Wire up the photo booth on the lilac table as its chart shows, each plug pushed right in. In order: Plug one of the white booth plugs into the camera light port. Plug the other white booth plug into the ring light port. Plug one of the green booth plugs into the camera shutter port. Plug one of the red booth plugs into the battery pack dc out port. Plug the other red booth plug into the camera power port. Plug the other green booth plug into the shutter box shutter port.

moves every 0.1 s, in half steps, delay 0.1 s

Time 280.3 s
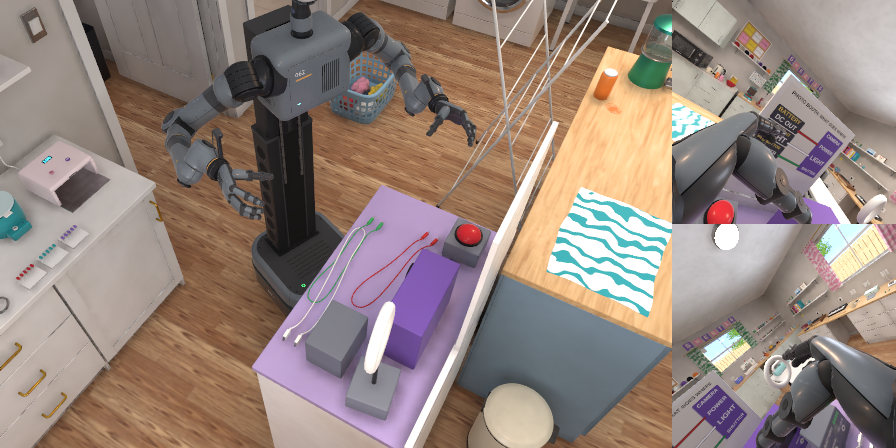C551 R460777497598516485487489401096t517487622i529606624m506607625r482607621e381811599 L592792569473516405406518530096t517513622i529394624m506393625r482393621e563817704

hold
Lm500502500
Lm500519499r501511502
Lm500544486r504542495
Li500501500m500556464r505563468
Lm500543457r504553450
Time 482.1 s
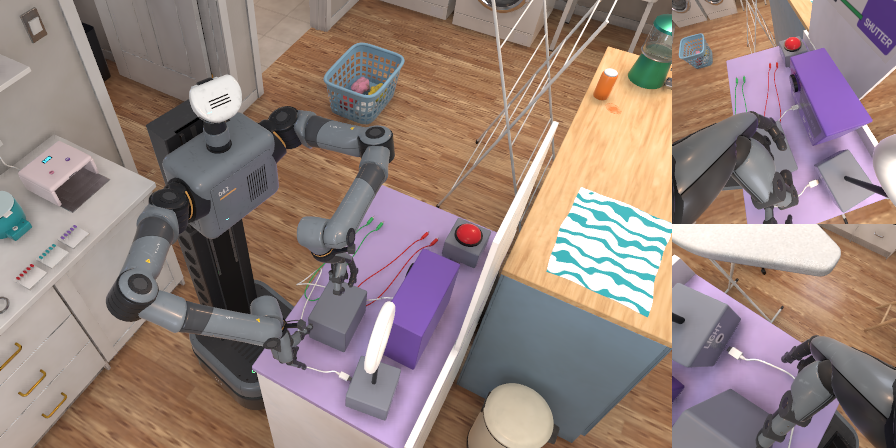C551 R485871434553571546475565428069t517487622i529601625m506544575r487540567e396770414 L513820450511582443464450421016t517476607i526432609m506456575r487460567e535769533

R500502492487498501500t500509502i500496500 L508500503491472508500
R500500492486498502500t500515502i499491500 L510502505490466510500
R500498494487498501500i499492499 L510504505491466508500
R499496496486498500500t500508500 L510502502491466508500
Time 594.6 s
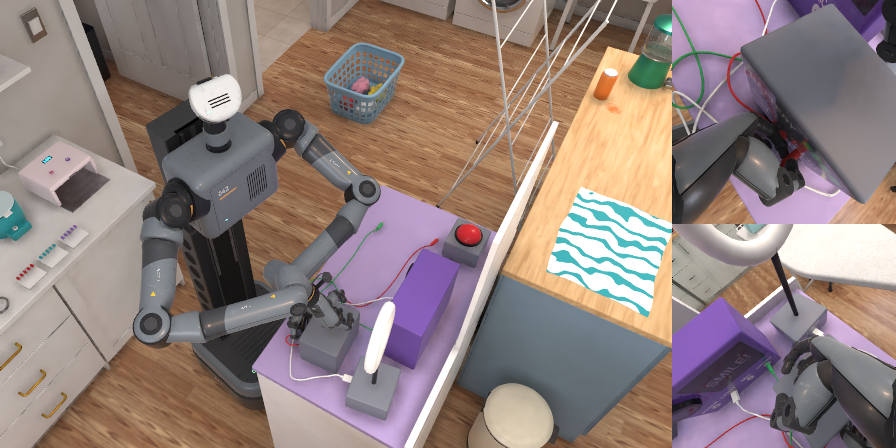C551 R515850454558557558521558421016t517525608i526569609m506544575r487541567e399810417 L479886448489560421445430455000t530468608i524447611m506455564r487459557e527819534

hold
hold
L497500506
L494502505
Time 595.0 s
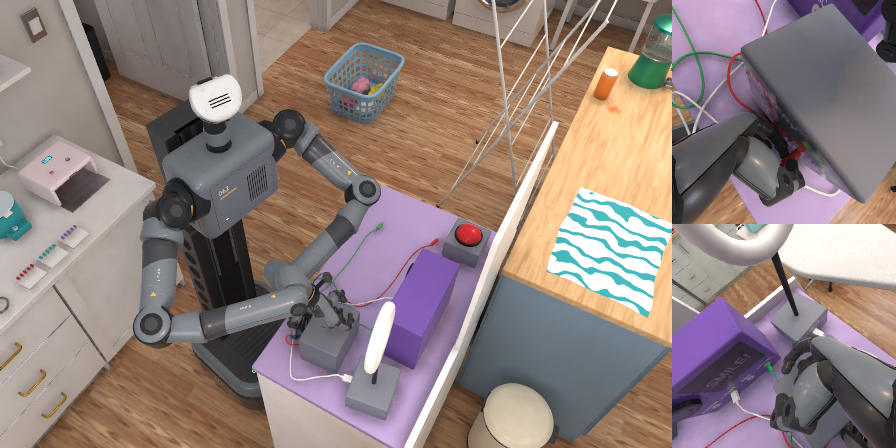C551 R515850454558557558521558421016t517525608i526569609m506544575r487541567e399810417 L479886448489560421445430455000t530468608i524447611m506455564r487459557e527819534

hold
L494500505
hold
hold
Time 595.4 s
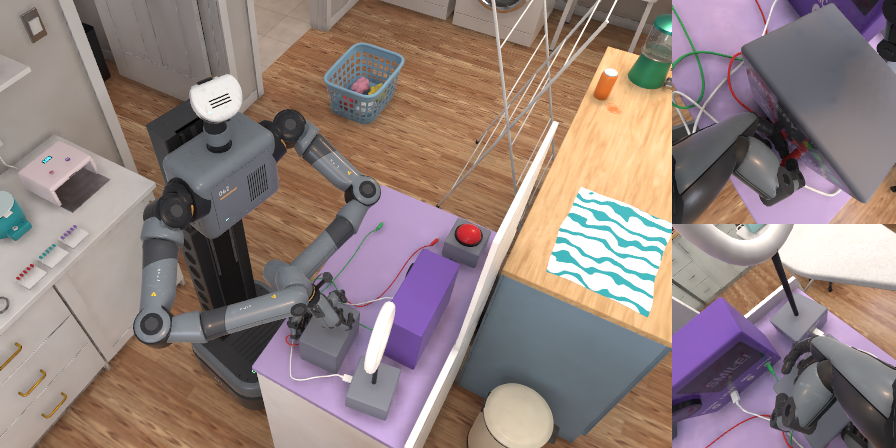C551 R516851454558557558521558421016t517525608i526569609m506544575r487541567e399810417 L479886448489560421445430455000t530468608i524447611m506455564r487459557e527819534

R500498503 L499500501t489499500i501497496m500501511r500501509
R501498504 L503500500t486506500i502484497
R501496504 L503500500t483510500i502480496
R501492501 Lt487511500i502481497r500500503
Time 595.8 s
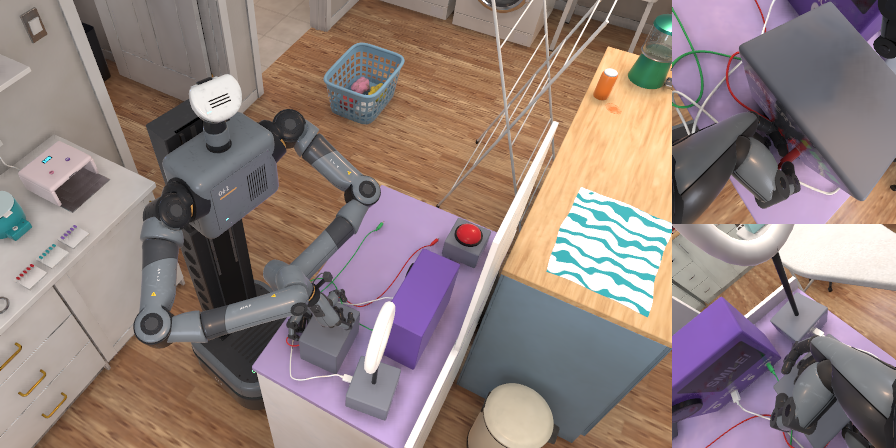C551 R515850455558557558521558421016t517525608i526569609m506544575r487541567e399810417 L479886448488560421445430455005t520470608i525441608m506457573r487460565e527819534

R503488500 L508498506t496505499i501484499
R503482500 L511492512t503500500
R503470503 L509480524t505498500i501491501
R504458504 L502464534i501494502
